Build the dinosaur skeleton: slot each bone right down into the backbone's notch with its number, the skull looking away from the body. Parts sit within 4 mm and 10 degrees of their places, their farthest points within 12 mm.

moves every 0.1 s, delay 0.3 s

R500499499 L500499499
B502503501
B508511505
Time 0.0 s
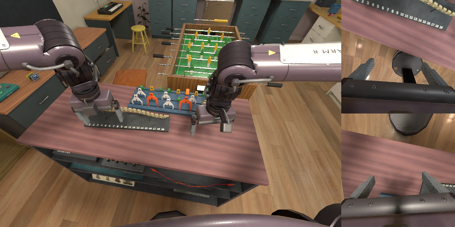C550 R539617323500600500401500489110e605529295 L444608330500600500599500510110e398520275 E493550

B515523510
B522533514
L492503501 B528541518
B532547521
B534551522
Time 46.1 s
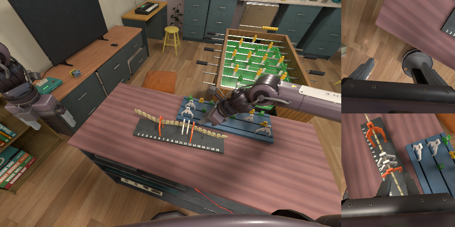C550 R542633350457585531558500581032e625554278 L402608326500600500599500510110e382527255 E493550

R542499496500518500500
R542499496500518500500
R542499496500518499500
R542500495500518499500
R542500495500518500500
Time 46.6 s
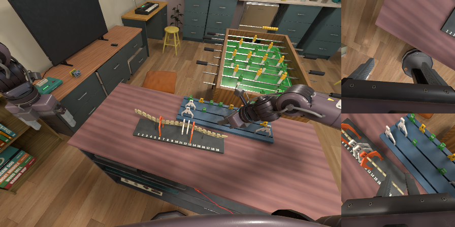C550 R566633349470585544582500557032e632555261 L402608326500600500599500510110e382527255 E493550

R542499496500518500500
R542499496500518500500e501503482
R541499496500518500500e500504485
R542499496500518499500e501504487
R542499496500518499500
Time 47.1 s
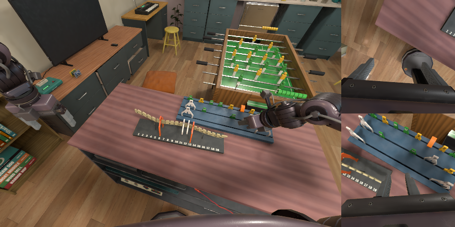C550 R589633347487585551597500526032e634555247 L402608326500600500599500510110e382527256 E493550

R541500496500518500500
R538502496500518500500
R533504495500517500500
R524504496500514500500
R514503498500510499500
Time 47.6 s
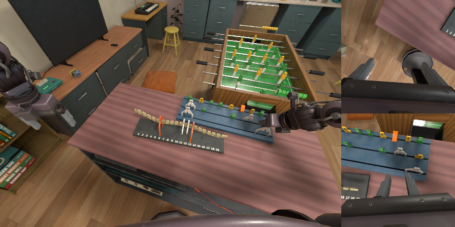C550 R612633345505585553600500491032e634557239 L402608326500600500599500510110e382526256 E493550

R506501499
hold
R499499498501500500500
hold
R499499499500500500500
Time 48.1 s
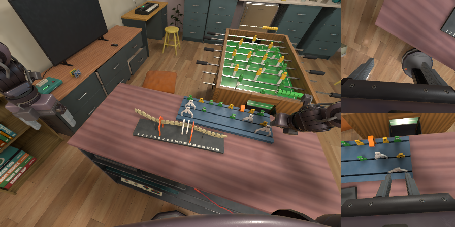C550 R624635344517585550595499469032e634556239 L402608326500600500599500510110e382526256 E493550

hold
hold
hold
hold
R499499498
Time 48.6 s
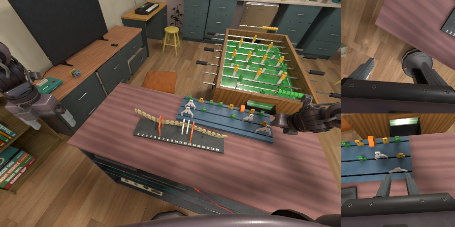C550 R624635344517585550595499469032e634556239 L402608326500600500599500510110e382526256 E493550

hold
R499499499
hold
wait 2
R501506502
R502514507
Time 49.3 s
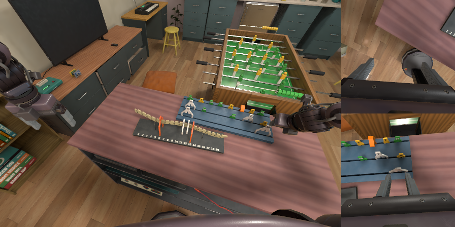C550 R624635344517585550595499469032e634556239 L402608326500600500599500510110e382526256 E493550

R503521511
R503524513
R503522512
R503517509500500500468
R502510505
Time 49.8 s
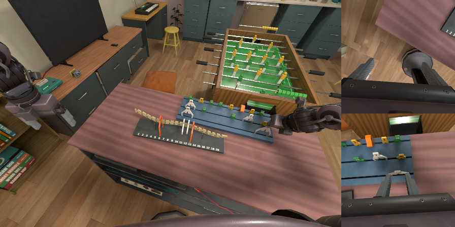C550 R625642348517585550595499469032e634556243 L402608326500600500599500510110e382526256 E493550

R500504501
R500500499
hold
hold
hold
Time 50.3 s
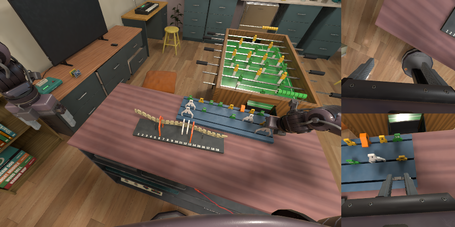C550 R626649351517585550595499469019e633556250 L402608326500600500599500510110e382526255 E493550

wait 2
R499493499
R499484499
R498472499
R496463499500498501500
R487457499500492501500
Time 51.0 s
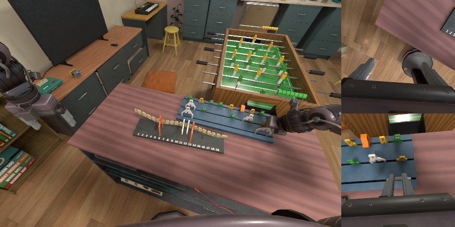C550 R626647351517585550595499469017e633556250 L402608326500600500599500510110e382526256 E493550

R476456499500486500500
R467457500500484500500
R461460500500483500500
R456466500500482500500
R453473501500482500500
